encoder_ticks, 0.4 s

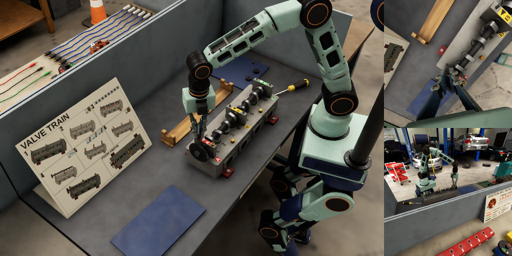R joints -15 22 19 97 -8 62 -88, 452 239 175, -1 0 -100, -84 -55 0, 9. Torso joints 356. Base. Camera 159 1109 1140, 24 -65 -72, -94 -34 0
1881,2303,2261,3154,1962,2753,1051,9,356,0,0,2048

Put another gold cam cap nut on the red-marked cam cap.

1796,2300,2155,3150,2002,2753,1599,0,355,0,0,2048
